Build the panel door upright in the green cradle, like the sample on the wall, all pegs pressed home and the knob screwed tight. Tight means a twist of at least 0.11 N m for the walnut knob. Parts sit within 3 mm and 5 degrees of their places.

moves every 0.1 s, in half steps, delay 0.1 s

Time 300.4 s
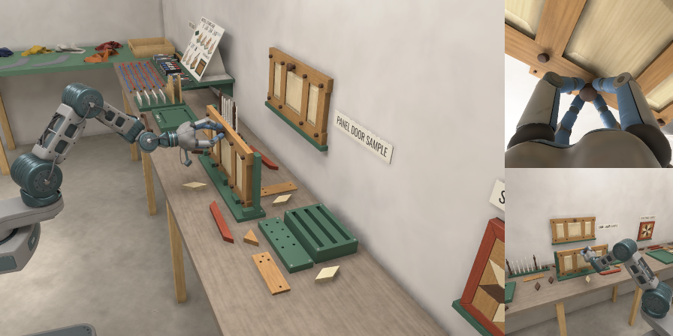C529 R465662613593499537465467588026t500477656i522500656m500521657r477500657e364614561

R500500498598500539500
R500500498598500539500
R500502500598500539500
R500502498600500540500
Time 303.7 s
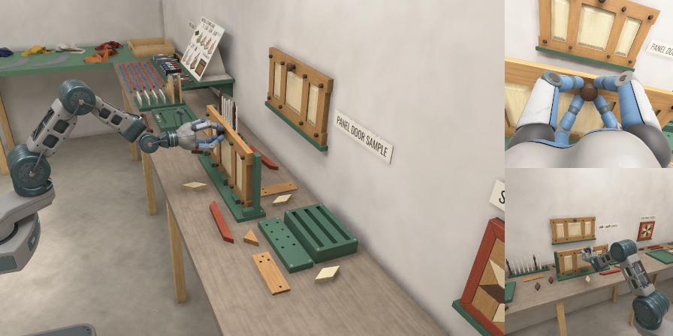C529 R465662612593500537533546417032t500474656i526500657m500525657r474500657e359613565

R500500498402500461500
R500500500402500461500
R500500500402500461500t500499500i501500500m500502500
R500500500404500461500r499500500
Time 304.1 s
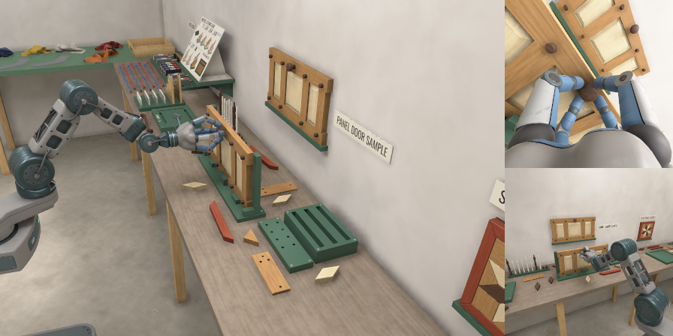C529 R465662612593500537535469412032t500474656i526500657m500525657r474500657e360612564

R500500500404500461500m500502500
R500500498404500461500t500499500i501500500
R500500498402500461500i502500500m500501500r499500500
R500500500402500461500t500499501
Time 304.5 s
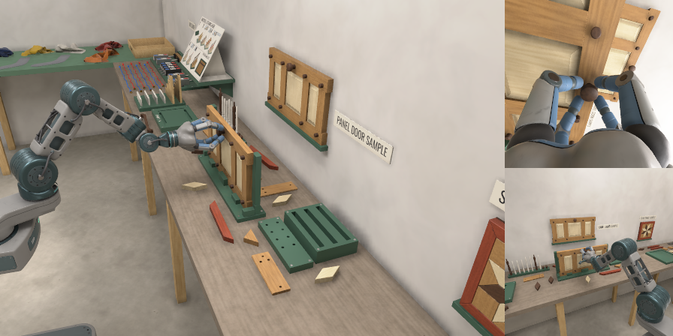C529 R465662612593500537517411458035t500473657i527500657m500527657r473500657e362612563

R500500500404500461500t500499501m500501501r499500501
R500500500404500461500
R500500500402502461500m500501500
R500498500402502461500
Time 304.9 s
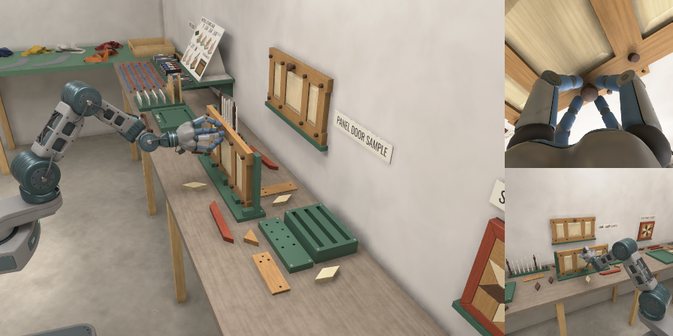C529 R465663612593500537488405529037t500472657i528500657m500528658r472500658e363613562

R500498500404500461500
R500500500404500461500
R502500500402500461500
R500500502402500461500
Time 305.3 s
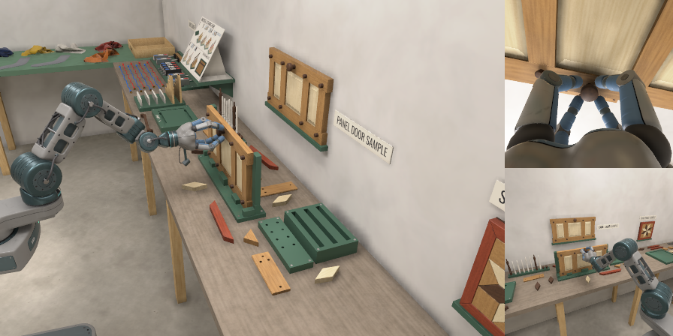C529 R465662612593500537467455583038t500472657i528500657m500528657r472500658e364613561

R500500500404500461500
R500500498404500461500
R500500498402500461500
R500500500402500461500
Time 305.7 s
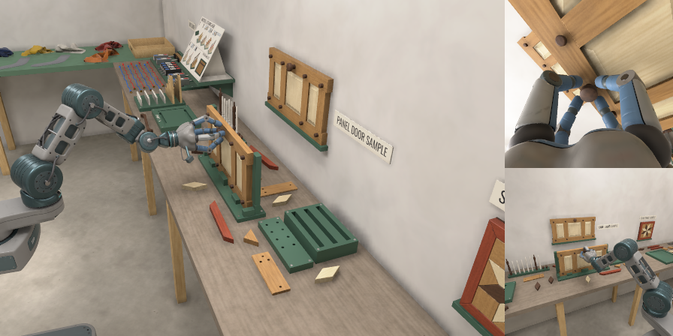C529 R465662612593500537465531588038t500472657i528500657m500528657r472500658e365614560

R500500500404500461500
R500498500404500461500
R500498500402500461500
R500500500411500463500
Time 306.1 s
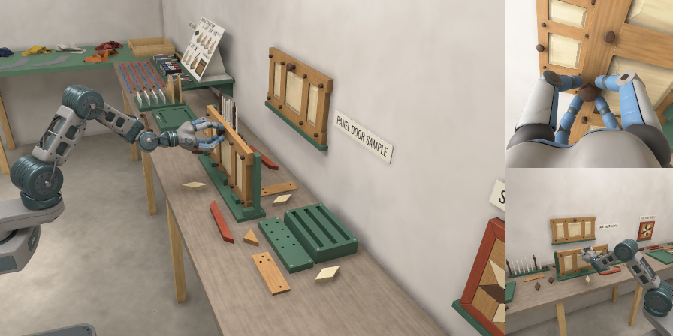C529 R465662612593500537483589542038t500472657i528500657m500528657r472500658e365615559

R500502500424500469500
R500502500451500480500
R500498500479500492500
hold
